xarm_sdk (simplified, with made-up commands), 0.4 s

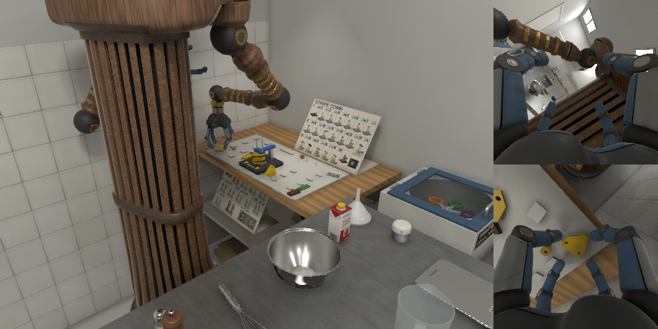R 513 140 918, 0 0 -100, 35 94 0, 77, tips 0 -48 179, 48 0 179, 0 48 179, -48 0 179. L 258 94 1388, -25 -92 30, 38 19 90, 138, tips 0 79 179, 78 0 179, 0 -79 179, -78 0 179. Base. Camera -1034 -995 1714, 76 48 -44, 52 -85 -2
right.set_servo_cartesian([513.1, 139.8, 917.7, 179.8, 0.2, 159.5])
right.set_gripper_position(334)
right.move_thumb(0.0, -48.2, 179.1)
right.move_index(48.4, 0.1, 178.6)
right.move_middle(-0.1, 48.2, 178.9)
right.move_ring(-48.5, -0.2, 178.8)
left.set_servo_cartesian([258.1, 94.3, 1387.6, 71.4, 17.7, -21.1])
left.set_gripper_position(600)
left.move_thumb(0.0, 78.9, 179.0)
left.move_index(78.2, 0.0, 178.7)
left.move_middle(0.0, -78.6, 178.9)
left.move_ring(-78.2, 0.0, 178.7)
base.move(0.0, 0.0, 0.0)

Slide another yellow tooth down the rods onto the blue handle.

right.set_servo_cartesian([513.8, 140.4, 915.3, 179.8, 0.2, 159.5])
right.set_gripper_position(335)
right.move_thumb(0.0, -48.3, 179.0)
right.move_index(48.6, 0.1, 178.6)
right.move_middle(-0.1, 48.7, 178.8)
right.move_ring(-48.6, -0.2, 178.8)
left.set_servo_cartesian([258.0, 94.2, 1387.6, 71.4, 17.7, -21.1])
left.set_gripper_position(601)
left.move_thumb(0.0, 78.6, 179.0)
left.move_index(78.6, 0.0, 178.7)
left.move_middle(0.0, -78.5, 178.7)
left.move_ring(-78.6, 0.0, 178.7)
base.move(0.0, 0.1, 0.0)
